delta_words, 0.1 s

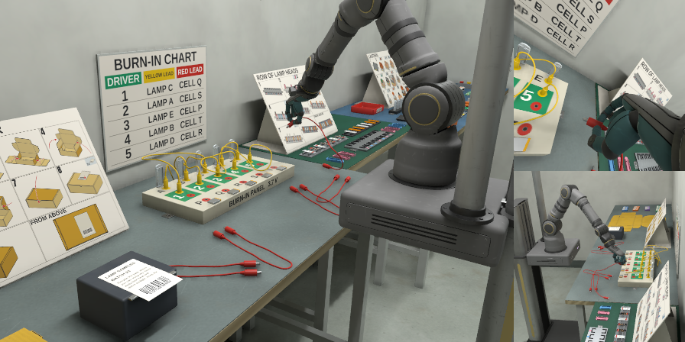R 120 344 1461, 1 100 3, -42 -2 91, 1, tips 15 32 90, 15 51 91, 5 38 52. Base. Camera 499, 1 32 95, 100 -2 0

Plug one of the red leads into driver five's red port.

R left 17 near 4 tipaway 3 ccw 9 tipright 7 close 1t501509495i502492496m500500500 B500500500
